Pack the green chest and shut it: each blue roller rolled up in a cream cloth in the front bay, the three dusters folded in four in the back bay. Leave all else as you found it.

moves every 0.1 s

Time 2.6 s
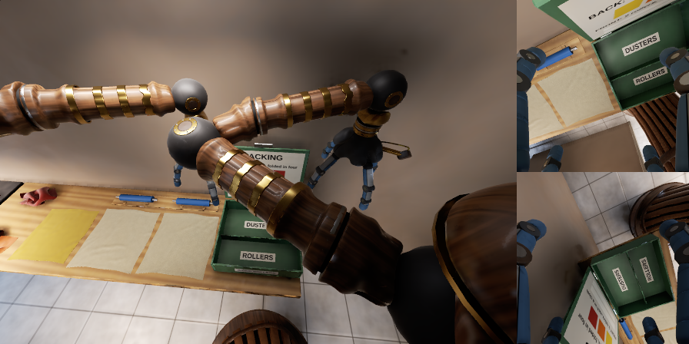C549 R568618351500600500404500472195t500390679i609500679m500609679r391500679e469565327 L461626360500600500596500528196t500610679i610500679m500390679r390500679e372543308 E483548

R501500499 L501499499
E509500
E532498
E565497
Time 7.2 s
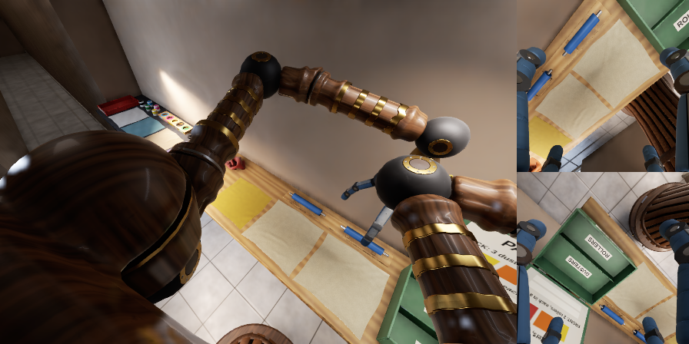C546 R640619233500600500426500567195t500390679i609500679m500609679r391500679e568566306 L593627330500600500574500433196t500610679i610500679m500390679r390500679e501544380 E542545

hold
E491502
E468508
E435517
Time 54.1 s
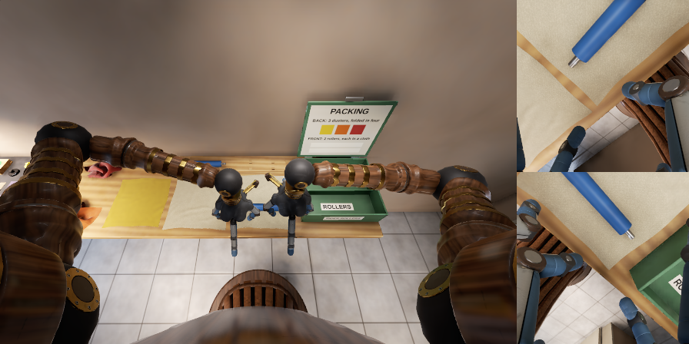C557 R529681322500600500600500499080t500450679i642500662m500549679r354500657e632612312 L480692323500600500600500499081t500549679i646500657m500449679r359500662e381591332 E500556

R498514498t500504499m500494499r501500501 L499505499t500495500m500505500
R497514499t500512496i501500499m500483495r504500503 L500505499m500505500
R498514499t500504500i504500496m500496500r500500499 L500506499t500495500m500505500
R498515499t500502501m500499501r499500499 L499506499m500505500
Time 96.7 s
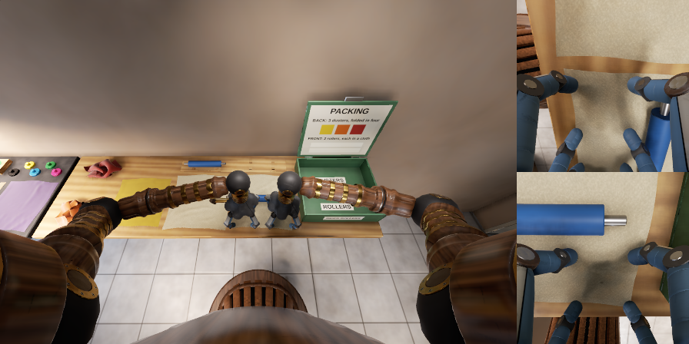C557 R527710331500600500570500429100t500440679i560500679m500560679r441500679e626631301 L484710332500600500430500571099t500559679i559500679m500441679r441500679e385637303 E500556

R499505500e498504497 L500506499
R499504500 L500503499
Lm500499500
Rm501500500 Li501500500
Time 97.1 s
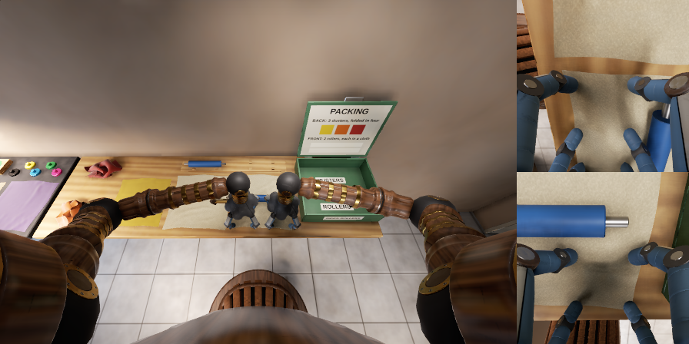C557 R526711332500600500570499429101t500440679i560501679m500560679r441500678e625632301 L484711332500600500430500571099t500559679i559500679m500441679r441500679e385637303 E500556

Rt500502500i499500500m500498500r501500500 Lt500499500i500500499m500500499r501499500
Rt500504499i494500499m500494499r506500499 L500502500i499500499
R500501500t500502500i498499500m500498500r502500500 Lt500498500i498500500m500502500r502500500
Rt500503499i494499499m500495499r505500499 L499501500t500494499i493500499m500507499r507500499
R500501500t500510498i486499497m500486497r514500497 Lt500489497i485500497m500516497r515501497
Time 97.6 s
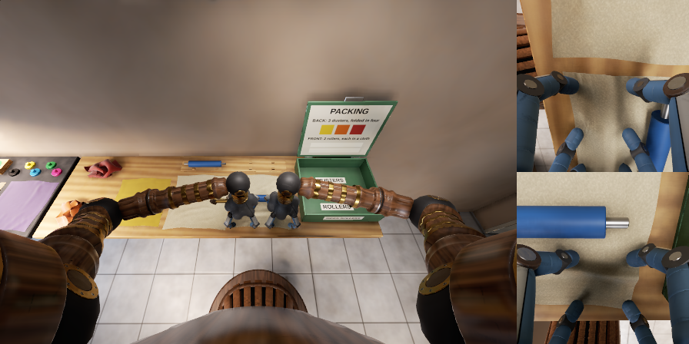C557 R526711332500600500570500429092t500444678i555500678m500556678r444500678e625632301 L484711333500600500430500571091t500555679i555500678m500445678r444500678e385637303 E500556

R500501501t500500501i499500500m500499500r500500501 L500501500t500482495i475500493m500525493r525500493
R500500501t500507499i490500498m500490498r510500498 L500501500t500483495i477500493m501523493r524500493
Rt500513497i482500495m500482495r518500495 Lt500491499i488500498m500511498r512500498
R500500500t500516496i479500494m500478494r522500494 L500499500t500498501i498500501m500501501r502500501
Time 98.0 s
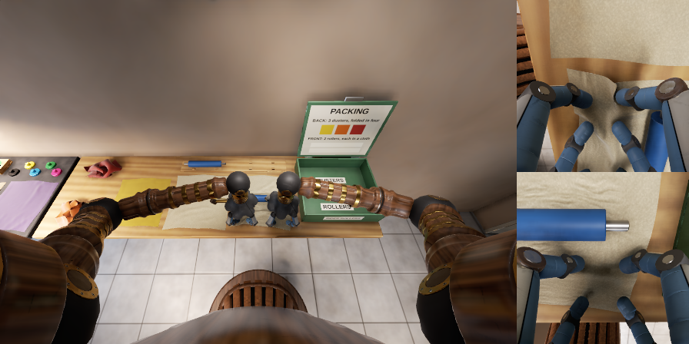C557 R526712332500600500570500429064t500456676i539500674m500540674r461500674e625632300 L484712333500600500430500571051t500538675i533500673m500467673r467500673e385637303 E500556

Rt500495502i508500503m500508503r492500503 L500499501t500504503i506500504m500494504r494500504
R500499501t500490504i515500506m500515506r485500506 Lt500507502i511500504m500490504r489500504
Rr484500505 L499499500t500511503i516500505m500485505r484500505
R500500501t500498502i505500502m500504502r495500502 L499499501t500507502i510500503m500490503r490500503
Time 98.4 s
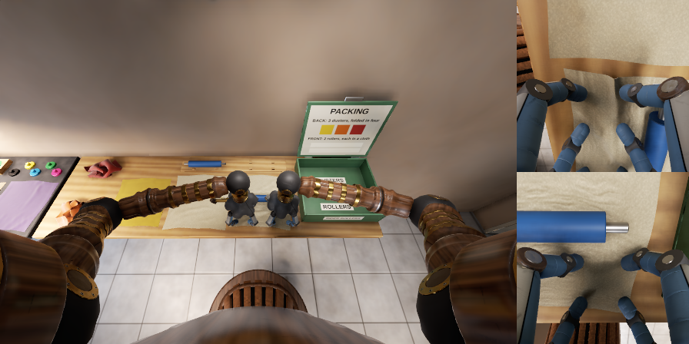C557 R526711333500600500570500429077t500451678i548500678m500548678r452500678e625632301 L484711334500600500430500571072t500547678i545500678m500455678r456500678e385637303 E500556

Rt500500501m500503501 L500500501t500506502i507500502m500493502r493500502
R500501501t500501501i500500501m500500501r500500501 L500501501t500502501i502500501m500497501
Rt500505498i493500498m500493498r507499498 L500501501t500502501
R500501502t500510497i485500496m501485496r515499496 L500501501t500499501i499500501m500500501r499500501
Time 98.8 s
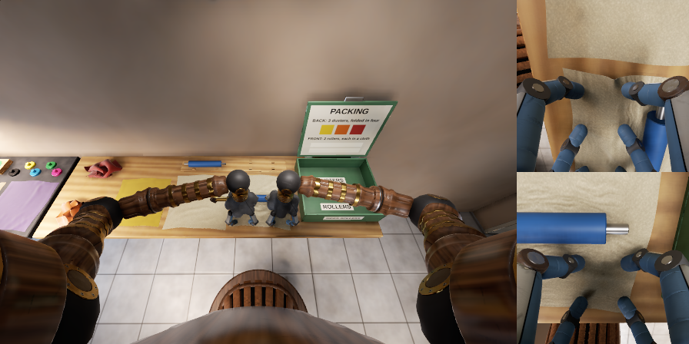C557 R526711334500600500570500429071t500454678i545500678m499545678r455500678e625632301 L484711334500600500430500571076t500549679i548499679m500453679r453500678e385637304 E500556

R500501502t500515495i479500493m501479493r521500493 L500501501t500494498i492501498m500508498r507500498
R500500501t500513496i481500493m500481493r519500493 L500501501t500487496i482501494m500518494r518500494
R500499500t500494503i510500504m500510504r491500504 L500501501t500480493i472501489m500528489r528500489
R500499500t500491504i515500506m500515506r486500506 L500500500t500483494i477500491m500523491r524500491
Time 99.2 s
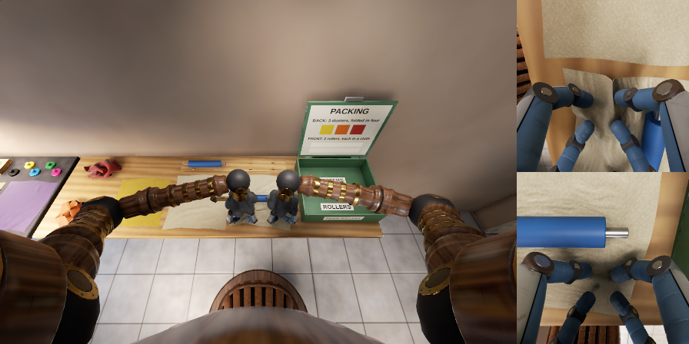C557 R526712334500600500570500429052t500462677i534500675m500534675r466500676e625631301 L484711335500600500430500571039t500532674i526500672m500474671r474500671e385637303 E500556

R500499500t500491504 L500499500t500491497i488500496m500512496r512500496
R500500501t500497502i504500502m500504502r496500502 Lt500499501i499500502m500501502r501500502
Rt500501500i497500500m500498500r503500500 L500500501t500504503i507500505m500494505r493500505
R500501501t500505498i490500497m500490497r510500497 Lt500509505i514500507m500486507r485500507
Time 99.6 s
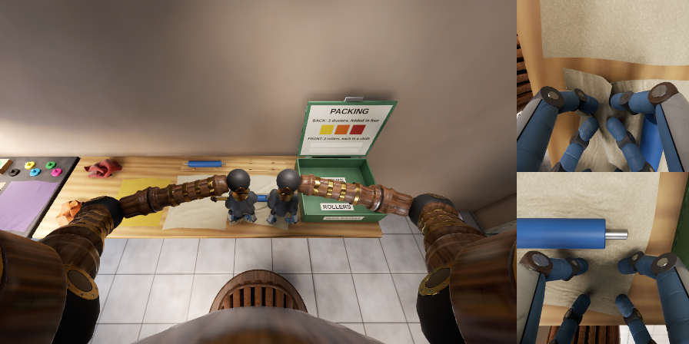C557 R526711335500600500570500429062t500459678i540500678m500540678r460500678e625631302 L484712336500600500430500571033t500529674i523500673m500477673r477500672e385637304 E500556

Rt500512496i481499493m500481493r519500493 L500499501t500511505i518500507m500482507r482500507
R500500500t500514494i479500491m500479491r521500491 Lt500509504m500485505r485500506
Rt500496502i508500503m500508503r492500503 Lt500507502r491500503
R500499499 Lt500505502i504500501
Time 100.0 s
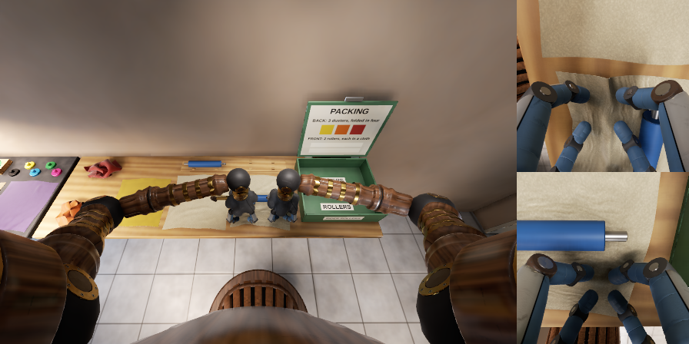C557 R527711335500600500570500429043t500466676i529500674m500529674r472500675e624631302 L484711336500600500430500571059t500539678i538500678m500461678r462500678e385637304 E500556

Rt500491505i515500507m500515507r485500507 L499501500t500502501i501500501m500500501r499500501
R500500500 Lt500496499i495500499m500505499r504500499
Rt500500501i498500500m500498500r502500500 Lt500492497i489500496m500511496r510500496
Rt500504499i492500498m500492498r508500498 Lt500491497i487500495m500513495r513500495
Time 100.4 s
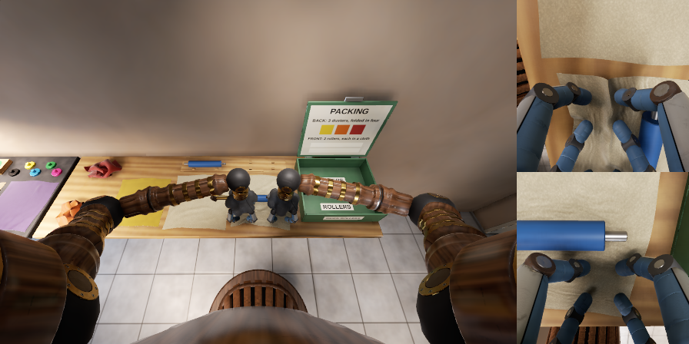C557 R527711336500600500570500429055t500463678i537500678m500537678r464500678e625631302 L484711336500600500430500571047t500534677i532500676m500467676r468500676e385637304 E500556

Rt500504498m500491497r509500497 Lt500495499i493500498m500507498r507500498
Rt500504499i493500498
R501500499t500497502i505500502m500505502r494500502 L500499500i501500502m500499502r499500502
Rt500498502i506500502m500506503r493500503 Lt500501501i502500502m500498502r498500502
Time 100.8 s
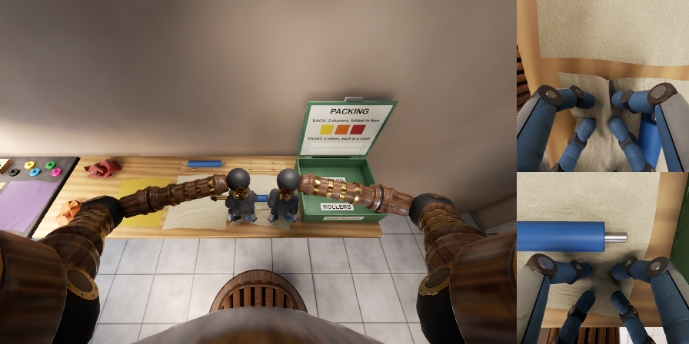C557 R527711336500600500570500429047t500466678i532500677m500533677r468500677e625631302 L484711336500600500430500571040t500531676i528500676m500471676r472500676e385637304 E500556

R500500500 Lt500502501i503500501m500497501r497500501
Rt500498501 Lt500503502i505500502m500495502r495500502
Rt500498501i502500501r498499501 L500500500t500504502i506500502m500494502r494500502
Rm501502501 Lt500504502i505500502r495500502
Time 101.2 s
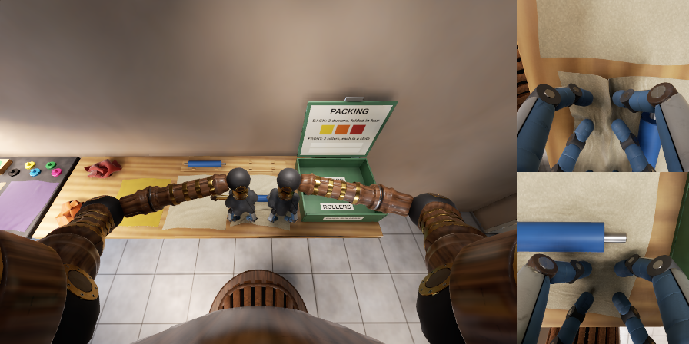C557 R527711336500600500570500429050t500465678i535500678m499535678r465501678e625631302 L484711337500600500430500571047t500533678i533500678m500467678r467500678e386637304 E500556

Rt500498501r498499501 Lt500504502i504500501
Ri501499501 Lt500504501i503500501m500497501r497500501
Rt500498501m501502501r497499501 Lt500504501i503500501r497500501
Ri502499501 Lt500505501r497500501
R500501499t500497501m501503501 Lt500504502i503500501r497500502
Ri503499501r497498501 Lm500497501r496499502
R500497499t500497501m501503501 L500497499e500502498
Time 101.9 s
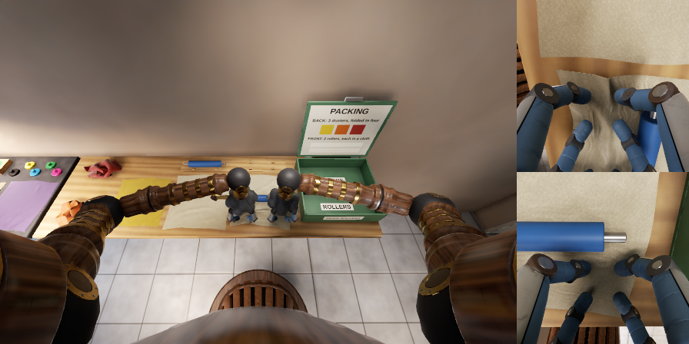C557 R527711336500600500570500429053t500464679i536500679m500536679r464499679e625631302 L484711337500600500430500571054t500536679i536500679m500463679r465500679e386637304 E500556

R500491499t500497501i503500501m501504501r496499501 L500491499t500504501i503500501r495499501
R500487499t500499500i501500500m500501500r499501500 L500487499t500501500i501500500m500499500r498500500
R500487499 L500486498t500499499i499500500m500501500r501500499
R500490498502500500500t500499499i501500499m499501499r499501499 L500490498502500500500t500500499i501500499m500499499r499500499
